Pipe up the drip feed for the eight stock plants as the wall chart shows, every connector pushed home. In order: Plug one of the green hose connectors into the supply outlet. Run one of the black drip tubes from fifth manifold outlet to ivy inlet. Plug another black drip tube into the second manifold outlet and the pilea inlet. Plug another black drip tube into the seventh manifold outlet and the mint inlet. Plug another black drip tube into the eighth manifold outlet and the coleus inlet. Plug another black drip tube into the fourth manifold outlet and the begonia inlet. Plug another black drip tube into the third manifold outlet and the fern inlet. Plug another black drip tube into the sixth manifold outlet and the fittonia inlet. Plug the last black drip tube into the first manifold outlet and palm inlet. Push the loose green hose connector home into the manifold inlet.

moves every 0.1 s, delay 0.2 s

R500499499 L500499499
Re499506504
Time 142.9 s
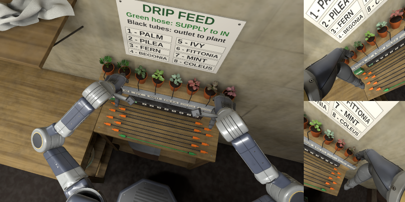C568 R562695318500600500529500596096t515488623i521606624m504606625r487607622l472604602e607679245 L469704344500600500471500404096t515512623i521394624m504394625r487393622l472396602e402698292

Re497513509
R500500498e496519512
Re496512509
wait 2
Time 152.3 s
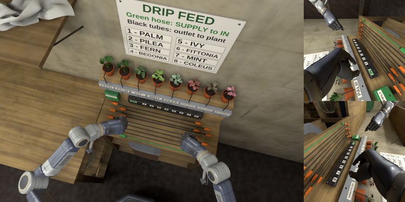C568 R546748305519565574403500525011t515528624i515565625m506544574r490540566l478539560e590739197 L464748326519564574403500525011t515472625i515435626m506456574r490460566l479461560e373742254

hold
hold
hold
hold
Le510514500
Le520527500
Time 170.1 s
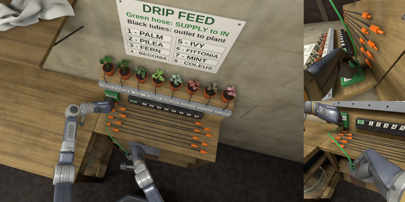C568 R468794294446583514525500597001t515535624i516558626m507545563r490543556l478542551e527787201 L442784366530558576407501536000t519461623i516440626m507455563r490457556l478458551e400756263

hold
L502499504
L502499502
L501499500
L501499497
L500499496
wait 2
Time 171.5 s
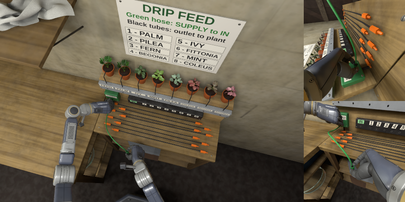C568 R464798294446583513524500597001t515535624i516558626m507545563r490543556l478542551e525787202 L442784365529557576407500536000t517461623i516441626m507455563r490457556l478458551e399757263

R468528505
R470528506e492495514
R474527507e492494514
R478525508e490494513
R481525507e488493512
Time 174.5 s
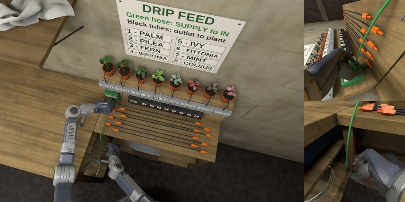C568 R429837304446583513525500597014t515526625i515568626m506543574r490540566l479540559e506777218 L442784365529557577406500535009t515470624i515435625m506457574r490459566l478461559e399758262

hold
R509495496 L499492493
R517491493 L498487487t500496500i500504500e489504493
R522487490 L498487481499500500500i500505500e487508489
R524484489500500499500 L499489476498499500500t500495500
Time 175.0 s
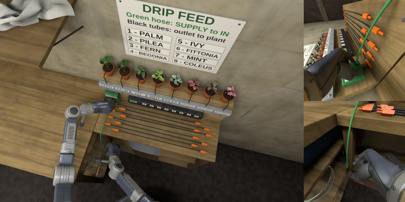C568 R431836304446583513524500597014t515526625i515568626m506543574r490540566l479540559e508778217 L441783364529557577406500535010t515470624i515436625m506456574r490459566l478460559e398759261

R529481487500500498500 L501495468497497501500t500492498i501509498m500500499r500500499
R533477485500500497500 L502500460496496502500t499499500i500501500m499500500
R535475484499500497500 L503504454495495502500t500494498i501507498m500500499l501500499
R536474484499500496500 L504505452495495502500t500503501i500497501m500500501l501500500
R535475486498500495500 L503507458496496501500t500502501r500500501
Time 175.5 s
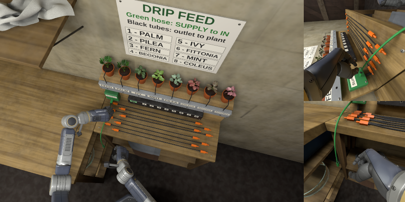C568 R446826298449585514525499597014t515526625i515568626m506543574r490540566l479540559e519785207 L441779349525561575405500531000t515463623i516444625m506456574r490459566l478460559e392768250

R533477488498500493500 L502510466496497501500
R530479491497500491500e508500498 L501513476
R528481493497500489500 L501514482
R527482494497500488500 L501515485
R527482494497500489500 L500515485
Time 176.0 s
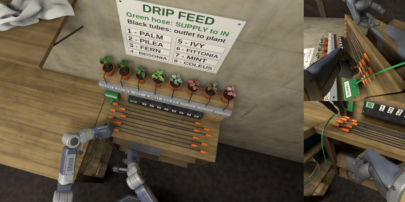C568 R466812291460591511525500597014t515526625i515568626m506543574r490540566l479540559e526788199 L442785328519567572403500525001t515465625i516442625m506456575r490459566l479461559e395781232

R527481494497500489500 L500515485
R527481494497500488500 L500514486e504507484
R526483494497500489500 L499513488
R525485495497500489500 L496510491
R524487495497500490500 L494506495
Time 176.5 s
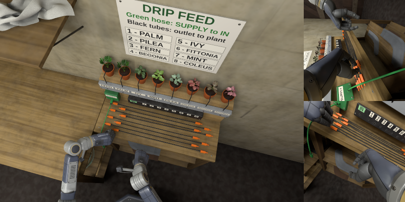C568 R482803287481598506525499597014t515526625i515568626m506543574r490540566l479540559e528787202 L442794320519567572403500525001t515465625i516442625m506456575r490459566l479461559e398786222

R522489496498501491500 L492503499
R522490497498501491500 L491501501
R521491496497500490500 L490499502
R521491496498500490500 L490499502
R522490496498500491500 L491500501
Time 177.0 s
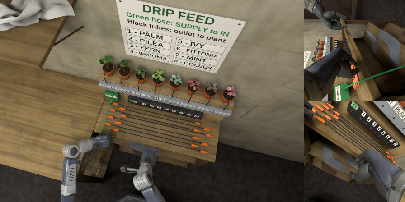C568 R494797286497600502526499597014t515526625i515568626m506543574r490540566l479540559e529786204 L438797319519567572403500525001t515465625i516442625m506456575r490459566l479461559e398786221

R522490496498500491500 L491500501
R521491496498500491500 L490500502
R521492496497500491500 L490500502
R521491496497500491500 L491499502
R520490495498500491500 L491498501500498500500
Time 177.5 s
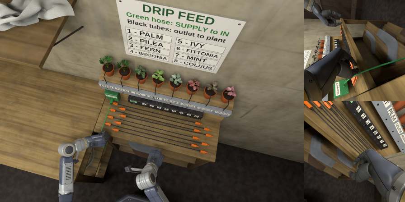C568 R506792284515599498525498597014t515526625i515568626m506543574r490540566l479540559e531785207 L433797320519567572403500525001t515465625i516442626m506456575r490459566l479461559e397785222

R517490495498500492500 L492497499500497500500
R510494496499500495500
hold
L500499499
hold
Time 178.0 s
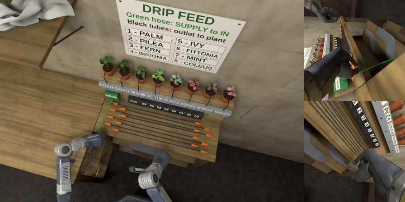C568 R516788282529595494525498597014t515526625i515568626m506543574r490540566l479540559e533784208 L428797321517567572403500522001t515465624i516442626m506456575r490459566l479461559e396785221

hold
hold
hold
R500499499
hold
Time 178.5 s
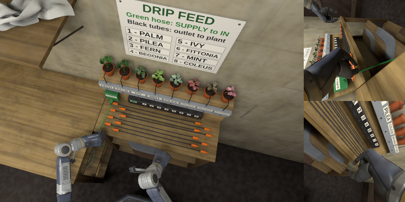C568 R516788282529595494525498597014t515526625i515568626m506543574r490540566l479540559e533784208 L428797321517567572403500522001t515465624i516442625m506456575r490459566l479461559e396785221

hold
R504495496499500497500t500503500i500496500e504497504 L501496497501494500500
R509492495498500494500t500506500i501493500e506496506 L502492495501488500500
R516494497498500493500i501492500 L505492495501484500500
R522498501498500493500t500505500 L508494498501482500500
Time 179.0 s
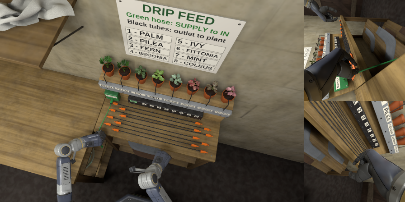C568 R516787281531595494525498597014t515527625i515567626m506543574r490540566l479540559e534783209 L428796321514567573402500519001t515465624i516442626m506456575r490459566l479461559e397786220

R526501504499501493500t500503499i500495499 L512497500501481500500
R528503506499500493500t500508498i501492497m500500499r500500499l500500499 L513498502501481500500
R529504506498500493500t500502500i500500499m501500500r500500501l500500501 L513498502501481500500
R529504505498500493500 L512499502501481501500
R529504505499500493500m500500501r500500501 L512499502502482501500
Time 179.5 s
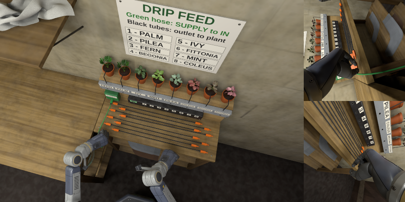C568 R531786283545589490525498597000t515536623i516554624m506543574r490540565l479540559e538783208 L432794321486566574402500482001t515465624i516442626m506456575r490459566l479461559e408790211

R529505506499500493500t500494500i499507501 L512499502502482500500t500504500i499496500
R528504505499500493500t500493500i499507501 L512499502501481500500t500507500i499493500
R528504504499500493500 L512498501501481500500
R528504504498500493500 L511498501502481500500
R528504504498500493500 L510499501502481500500
